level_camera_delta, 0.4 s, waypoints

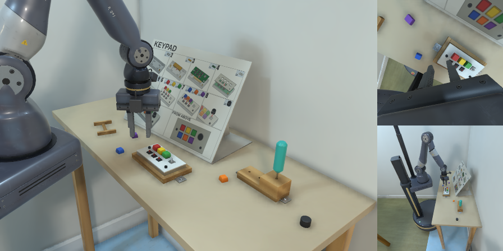R -128 427 852, 0 100 -1, 100 0 -6, 34. Camera 1308, 1 43 90, 100 -1 0

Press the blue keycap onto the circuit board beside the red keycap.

R443511521501577500500
